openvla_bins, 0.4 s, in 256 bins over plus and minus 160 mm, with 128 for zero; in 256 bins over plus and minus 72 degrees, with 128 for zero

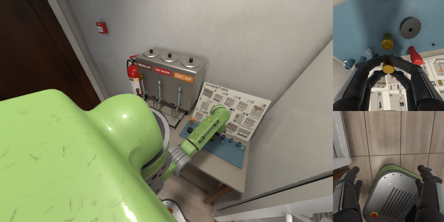R 288 872 637, 5 79 61, -52 54 -66, 126, tips 18 -74 147, 18 74 147, -18 74 147, -18 -74 147. L 341 136 797, 30 48 83, -63 -55 55, 0, tips 19 6 145, 18 -8 146, -18 -7 145, -18 8 145. Base. Head 58 46. Camera 1501, 0 -70 -72

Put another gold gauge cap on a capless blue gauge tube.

128 128 128 128 128 128 255 128 128 128 128 128 128 128 128 128 128 128 128 127 127 127 128 128 128 0 128 128 128 128 128 128 128 128 128 128 128 128 128 128 128 128 128
